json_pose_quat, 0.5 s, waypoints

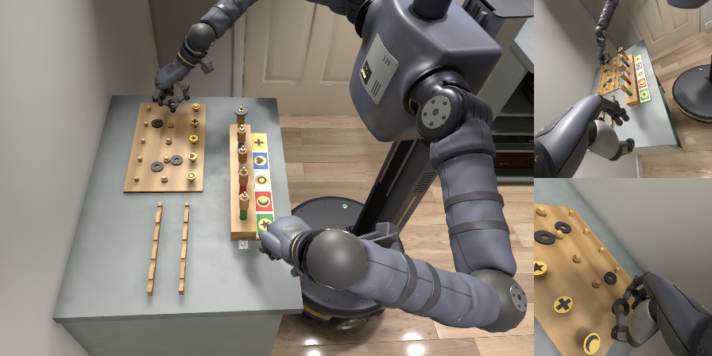R 594 -254 25, 0 0 -100, 98 21 1, 15, tips 17 25 107, 18 67 109, 6 44 66, -10 41 59, -21 40 53. L 414 390 204, 0 0 -100, -21 98 0, 31, tips 15 -24 124, 24 -70 125, 6 -70 125, -10 -40 66, -21 -39 60. Base. Camera 571 695 829, -19 -61 -77, -98 21 8
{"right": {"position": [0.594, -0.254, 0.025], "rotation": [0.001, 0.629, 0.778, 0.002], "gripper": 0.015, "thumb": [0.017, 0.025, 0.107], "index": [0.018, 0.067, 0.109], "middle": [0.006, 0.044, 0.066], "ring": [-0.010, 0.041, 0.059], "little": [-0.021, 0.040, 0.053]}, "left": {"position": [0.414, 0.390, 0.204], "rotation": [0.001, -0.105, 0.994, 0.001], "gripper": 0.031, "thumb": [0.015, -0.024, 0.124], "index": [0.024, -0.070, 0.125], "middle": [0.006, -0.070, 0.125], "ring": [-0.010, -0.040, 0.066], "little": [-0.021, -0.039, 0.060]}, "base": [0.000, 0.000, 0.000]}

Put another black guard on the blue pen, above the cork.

{"right": {"position": [0.555, -0.201, 0.092], "gripper": 0.001, "thumb": [0.017, 0.027, 0.106], "index": [0.018, 0.061, 0.106], "middle": [0.006, 0.045, 0.064], "ring": [-0.010, 0.042, 0.058], "little": [-0.021, 0.041, 0.052]}, "left": {"gripper": 0.030, "thumb": [0.016, -0.024, 0.124], "index": [0.024, -0.069, 0.125], "ring": [-0.010, -0.040, 0.065], "little": [-0.021, -0.039, 0.059]}}
